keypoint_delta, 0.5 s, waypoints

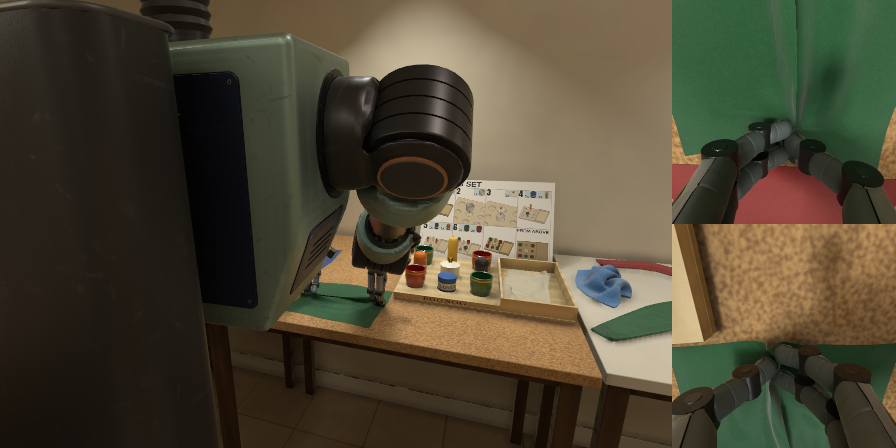R 101 485 947, -1 100 -1, -36 -2 -93, 0, tips 0 -15 144, 12 1 145, -12 -2 145. L -86 485 1019, 1 100 1, -35 2 -94, 0, tips 0 9 146, 12 -2 147, -12 -2 146. Base. Camera 510, -1 28 96, 100 2 0

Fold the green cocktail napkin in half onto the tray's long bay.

R500483500t500503499i500499500m500497498 L500483499500500501500500501t500491496i500508496m500505497 B500500500
